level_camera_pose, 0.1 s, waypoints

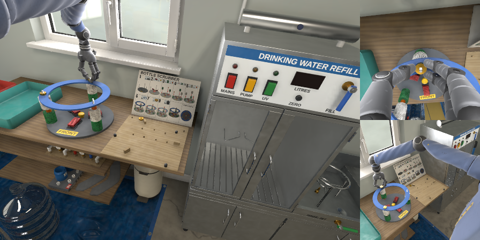R -510 545 1160, 0 100 0, 94 0 -34, 18, tips 0 -21 177, 15 18 178, -15 20 178. Base. Camera 760, 7 57 82, 99 -11 0
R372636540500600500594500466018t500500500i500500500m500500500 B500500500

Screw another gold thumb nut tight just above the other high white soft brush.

R372636540500600500570500428003t500510497i500494498m500494498
